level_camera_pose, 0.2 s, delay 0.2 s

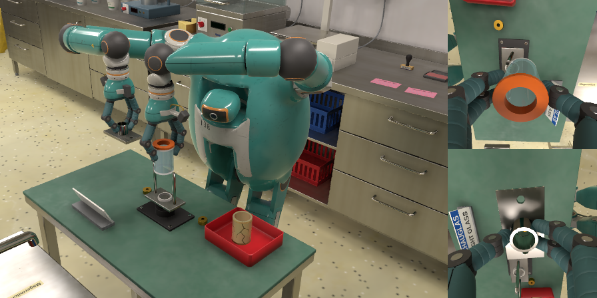R -274 572 1232, 0 100 0, 68 0 73, 23, tips 0 -20 145, 12 20 146, -12 19 146. L -132 548 1038, 0 100 0, -68 0 -73, 40, tips 0 29 145, 12 -28 146, -12 -29 146. Base. Camera 763, 1 46 89, 100 -3 0
R432643558500600500568500573023t500500500i500500500m500500500 L467637509500600500432500427040t500500500i500500500m500500500 B500500500

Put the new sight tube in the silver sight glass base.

R432643558500600500568500573008t500518492i500484494m500485494 L466637519500600500432500427025t500486496i500512497m500512497
